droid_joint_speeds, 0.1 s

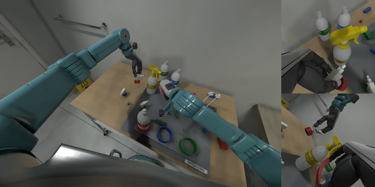R joints 43 26 -59 126 2 -80 37, 478 -44 996, 43 -2 -90, 80 47 37, 46, tips 15 6 124, 15 90 125, 6 45 63. L joints 82 17 -64 47 83 -86 11, 578 128 1003, -55 -14 -82, -79 40 47, 13, tips 15 -31 124, 20 -60 125, 3 -58 125. Torso joints 347. Base. Camera 129 15 1396, 61 12 -78, 20 -98 0

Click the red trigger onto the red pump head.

[0.24, -0.50, -0.32, -0.26, -0.43, -0.10, -0.24, 0.68, 0.000, 0.000, 0.000, 0.000, 0.000, 0.000, 0.000, 0.000, 0.000, -0.14, 0.12, 0.10, 0.29, 0.19, -0.33, 0.71, 1.00, 0.000, 0.000, 0.000, 0.000, 0.000, 0.000, 0.000, 0.000, 0.000, 0.000, 0.000, 0.000, 0.00]
